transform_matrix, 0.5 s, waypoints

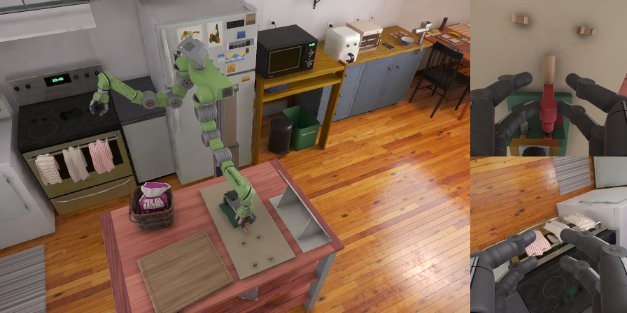R 677 -246 387, 43 -4 -90, 87 -24 43, 27, tips 18 -21 146, 18 21 147, -18 21 146, -18 -22 147. L 66 747 97, 0 1 -100, 99 12 0, 37, tips 18 27 147, 18 -27 147, -18 -15 144, -18 16 144. Base. Camera 570 1718 1666, -30 -66 -69, -91 40 1
right matrix: 0.227 0.872 0.434 0.677 0.971 -0.236 -0.036 -0.246 0.071 0.430 -0.900 0.387; gripper: 0.027; thumb: 0.018 -0.021 0.146; index: 0.018 0.021 0.147; middle: -0.018 0.021 0.146; ring: -0.018 -0.022 0.147
left matrix: -0.120 0.993 0.002 0.066 0.993 0.120 0.011 0.747 0.011 0.003 -1.000 0.097; gripper: 0.037; thumb: 0.018 0.027 0.147; index: 0.018 -0.027 0.147; middle: -0.018 -0.015 0.144; ring: -0.018 0.016 0.144
base: 0.000 0.000 0.000

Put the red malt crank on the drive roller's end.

right matrix: 0.227 0.872 0.434 0.677 0.971 -0.235 -0.036 -0.246 0.071 0.430 -0.900 0.387
left matrix: -0.120 0.993 0.001 0.066 0.993 0.120 0.010 0.744 0.009 0.003 -1.000 0.097; gripper: 0.038; middle: -0.018 -0.001 0.138; ring: -0.018 0.001 0.139
